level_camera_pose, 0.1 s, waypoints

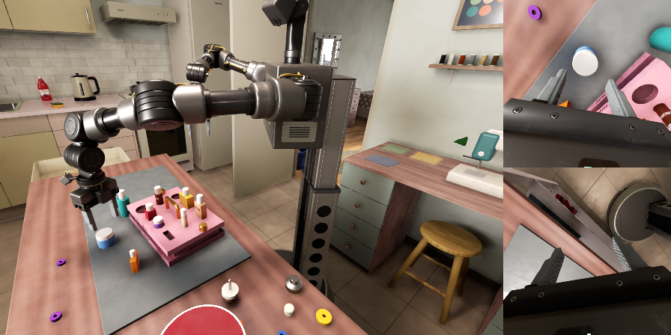R -259 371 1181, 0 100 0, 100 0 5, 80. L -445 468 600, 1 100 0, 40 0 92, 64. Base. Camera 1413, 1 43 90, 100 -2 0
R435593545500600500600500505080 L389617400501600500540500592064 B500500500

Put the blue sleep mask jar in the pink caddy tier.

R435593545500600500600500506080 L386624399500600499538501593064
